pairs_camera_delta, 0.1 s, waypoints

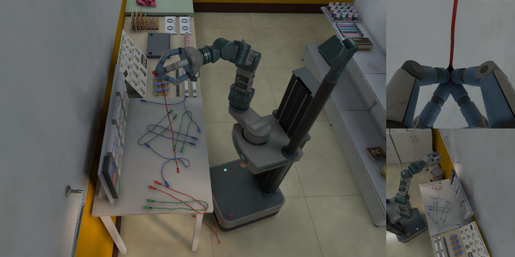R -114 -196 997, -88 38 -29, 35 8 -93, 6, tips 0 -15 155, 14 0 155, 0 10 152, -10 0 153. Base. Camera 2189, 4 -61 -79

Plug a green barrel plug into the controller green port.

position x=-1 y=+0 z=+0 rotation rx=+0.4 ry=+1.1 rz=-0.4 grip=-6 thumb thumb_x=+0 thumb_y=+9 thumb_z=-4 index index_x=-14 index_y=+0 index_z=-9 middle middle_x=+0 middle_y=-10 middle_z=-6 ring ring_x=+10 ring_y=+0 ring_z=-6 | base forward=+0 left=+0 turn_left=-0.1
